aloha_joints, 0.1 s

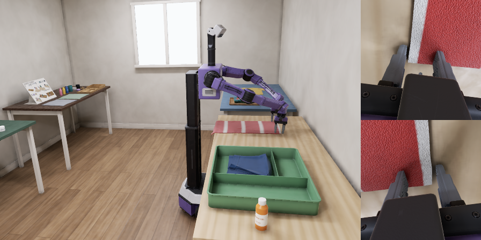R joints 67 8 88 42 -74 -87 -30, 596 -103 16, -7 0 -100, 100 1 -7, 48. L joints 84 15 48 50 -42 -68 -43, 595 185 17, -7 0 -100, -100 -1 7, 45. Torso joints 840. Base. Camera 273 -2421 831, -19 94 -30, 98 19 -4
[1.474, 0.254, 0.846, 0.875, -0.741, -1.194, -0.751, 0.48, 1.178, 0.148, 1.541, 0.726, -1.288, -1.527, -0.530, 0.51, 0.840, 0.000, 0.000, 0.000]

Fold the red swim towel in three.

[1.461, 0.247, 0.846, 0.858, -0.740, -1.190, -0.759, 0.48, 1.172, 0.143, 1.538, 0.714, -1.291, -1.516, -0.539, 0.51, 0.840, 0.000, 0.000, 0.000]
